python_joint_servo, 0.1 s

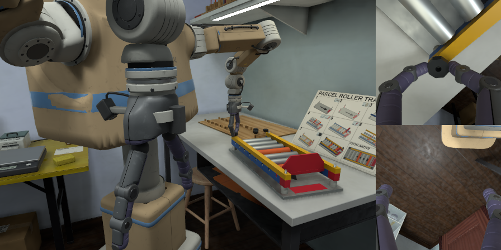R joints 133 41 -128 140 -62 15 92, 270 -276 245, 0 0 -100, 0 100 0, 126, tips 0 -74 146, 0 74 147. L joints 100 43 114 114 60 -6 -154, 75 584 97, 1 0 -100, -1 -100 0, 23, tips 0 20 146, 0 -20 146. Torso joints 572. Base. Camera 455 -520 428, -48 84 -24, 87 49 -3
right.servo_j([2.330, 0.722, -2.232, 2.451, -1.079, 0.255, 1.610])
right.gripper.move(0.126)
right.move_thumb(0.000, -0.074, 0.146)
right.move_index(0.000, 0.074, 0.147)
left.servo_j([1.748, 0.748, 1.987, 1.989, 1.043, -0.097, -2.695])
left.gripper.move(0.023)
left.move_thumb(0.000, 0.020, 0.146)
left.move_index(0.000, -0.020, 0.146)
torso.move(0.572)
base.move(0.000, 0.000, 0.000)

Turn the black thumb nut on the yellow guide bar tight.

left.servo_j([1.767, 0.758, 1.988, 1.994, 1.029, -0.100, -2.550])
left.gripper.move(0.027)
left.move_thumb(0.000, 0.023, 0.146)
left.move_index(0.000, -0.023, 0.146)
